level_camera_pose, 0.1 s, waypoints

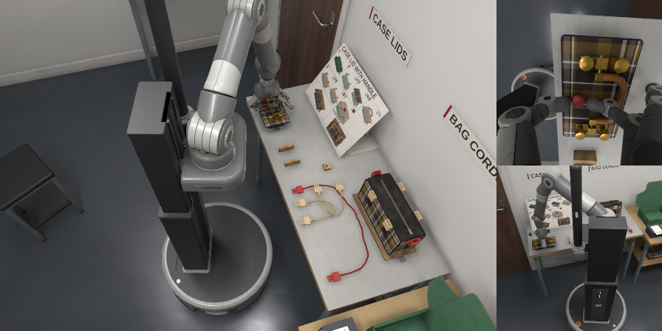R 72 1295 1160, 0 100 0, 96 0 28, 24, tips 0 -26 158, 30 117 163, 0 22 160, -30 117 163. Base. Camera 2164, -1 84 54, 100 1 0
R518824540500600500596500528024t500500500i500500500m500500500r500500500 B500500500

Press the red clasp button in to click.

R518822540500600500596500529025i500506494r500506495
